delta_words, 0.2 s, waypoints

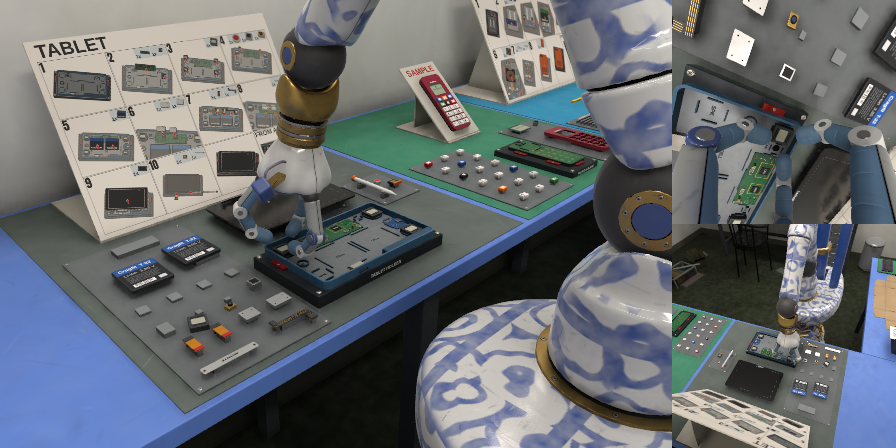R -73 387 718, -18 98 4, -61 -15 78, 30, tips 0 -23 132, 20 11 132, -20 11 132. Base. Camera 419, 0 45 89, 100 1 0

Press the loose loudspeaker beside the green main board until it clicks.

R left 1 up 12 away 2 tipaway 0 close 1t500500500i500500500m500500500 B500500500
